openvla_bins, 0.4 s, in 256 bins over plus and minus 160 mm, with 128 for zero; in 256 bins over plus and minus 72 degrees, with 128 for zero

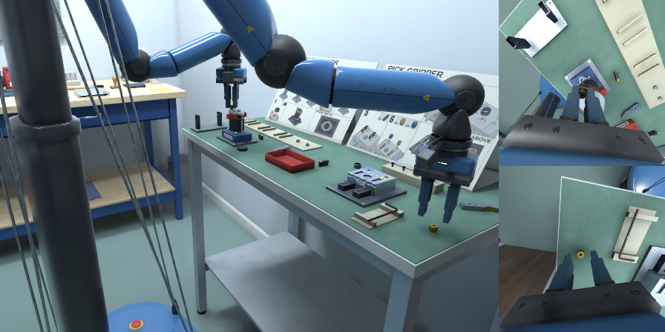R 362 89 722, -1 94 35, -79 -22 57, 34. L -61 -215 1287, -1 93 36, 97 10 -23, 15. Base. Camera 380, 1 -93 -36

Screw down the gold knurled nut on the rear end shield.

128 128 128 128 128 128 92 128 128 128 127 182 149 81 128 128 128
